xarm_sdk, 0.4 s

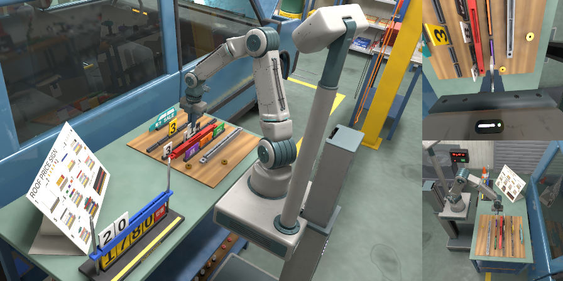R 491 -101 1035, 0 -1 -100, -100 1 0, 5. Base. Camera -256 1067 1905, 40 -72 -56, -84 -53 9
arm.set_servo_cartesian([491.0, -100.9, 1035.1, -179.9, -0.4, -90.4])
arm.set_gripper_position(38)
base.move(0.0, 0.0, 0.0)

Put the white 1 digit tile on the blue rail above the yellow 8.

arm.set_servo_cartesian([466.4, -1.4, 1049.6, -180.0, -0.2, -90.4])
arm.set_gripper_position(4)
